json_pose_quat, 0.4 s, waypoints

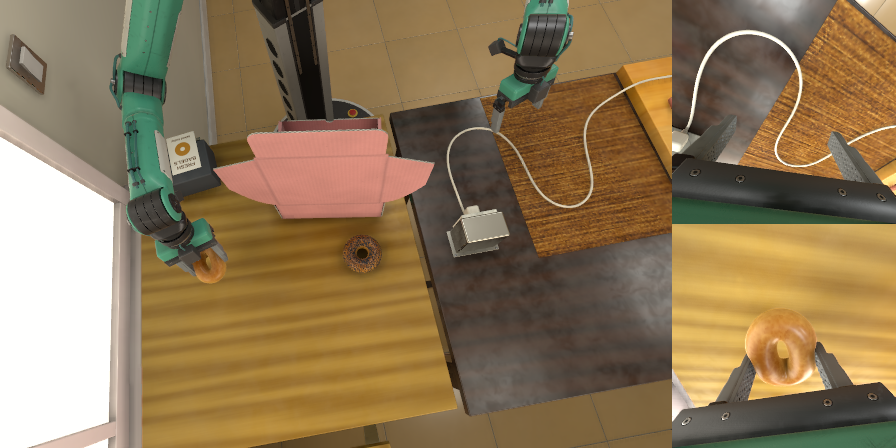R 436 -588 969, 29 -4 -95, 16 99 1, 66. L 585 204 1023, 22 3 -98, 10 99 6, 110. Base. Camera 778 -418 1782, -28 14 -95, 58 81 -5
{"right": {"position": [0.436, -0.588, 0.969], "rotation": [0.150, 0.081, 0.985, -0.007], "gripper": 0.066}, "left": {"position": [0.585, 0.204, 1.023], "rotation": [0.109, 0.054, 0.992, 0.023], "gripper": 0.110}, "base": [0.000, 0.000, 0.000]}

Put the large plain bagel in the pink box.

{"right": {"position": [0.374, -0.544, 0.988], "rotation": [0.186, 0.093, 0.976, 0.056]}}
